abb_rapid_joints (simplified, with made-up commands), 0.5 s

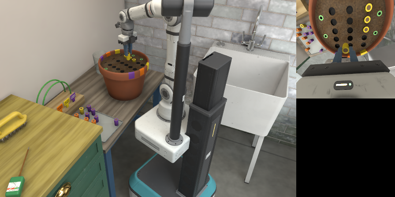R joints 7 -2 116 0 66 -8, 435 -44 324, 1 1 -100, 2 -100 -1, 22. Torso joints 387. Base. Camera -576 920 1046, 52 -60 -61, -75 -67 1
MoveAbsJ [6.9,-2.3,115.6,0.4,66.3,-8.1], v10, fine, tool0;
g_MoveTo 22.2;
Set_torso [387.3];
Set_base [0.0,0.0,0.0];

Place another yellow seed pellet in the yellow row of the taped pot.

MoveAbsJ [19.4,3.7,115.8,-0.1,60.2,-19.9], v300, fine, tool0;
g_MoveTo 13.0;
